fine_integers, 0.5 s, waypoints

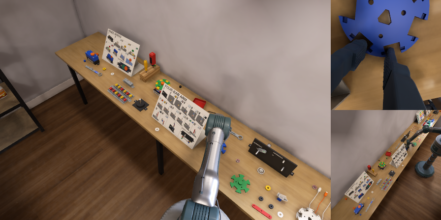R 581 -277 833, -8 -1 -100, -99 -12 8, 35. Base. Camera -169 138 2235, 64 -9 -77, -15 -99 -1
58110,-27683,83271,23080,-20417,-758,3478,0,0,0

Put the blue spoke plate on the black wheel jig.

53199,-31036,88651,21307,-22306,-834,0,6,6,1
